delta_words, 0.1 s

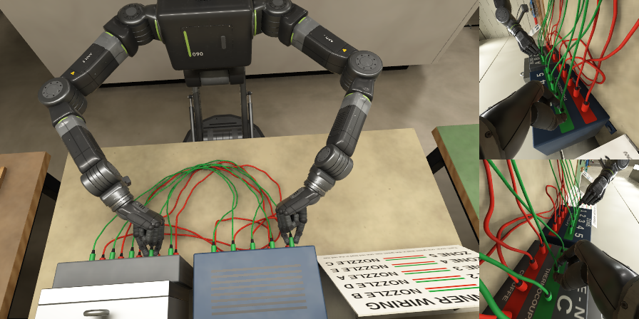R -242 773 150, 2 55 -83, 100 0 2, 0, tips 12 38 124, 19 58 127, 6 45 63, -10 43 56, -22 42 51. L 119 771 182, 2 53 -85, 100 0 2, 1, tips 15 -36 125, 16 -58 126, 7 -45 63, -10 -43 56, -22 -42 51. Base. Camera 887, -2 88 47, 100 2 0

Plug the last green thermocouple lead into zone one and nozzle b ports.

R down 1 near 6 tipaway 0t503518493i501481492m500500500r499500500l501499501 L near 1 close 1t500489497i502512497m500500500r500500500l501500500 B500500500
